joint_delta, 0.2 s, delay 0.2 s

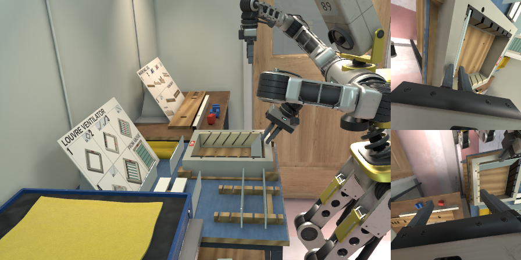R joints 141 52 -107 95 -57 111 -135, 381 -269 346, 0 0 -100, 0 100 0, 110. L joints 102 5 -105 128 61 -90 33, 337 -20 89, 57 -3 -82, 82 -5 57, 12. Torso joints 359. Base. Camera 456 1214 609, 11 -93 -36, -99 -9 -6

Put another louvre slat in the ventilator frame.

R500498500499500500500500 L526618554567589511432504 B500500500
